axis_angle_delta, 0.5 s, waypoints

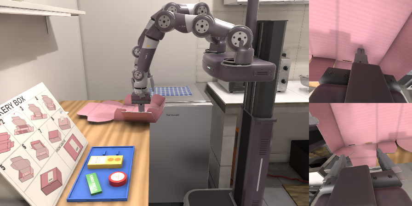R 473 -109 1003, -14 1 -99, 98 -12 -14, 94. L 484 65 915, 0 0 -100, -100 6 0, 0. Base. Camera 430 1230 1378, -1 -95 -32, -100 2 -1

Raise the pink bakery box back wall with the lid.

right position: 7.9 -0.8 -1.1; rotation: -0.13 -0.80 -0.58 13.9; gripper: 9.1
left position: 0.0 0.1 -0.9; rotation: 0.54 -0.14 0.83 0.1; gripper: 0.5
base: 0.0 0.0 0.0
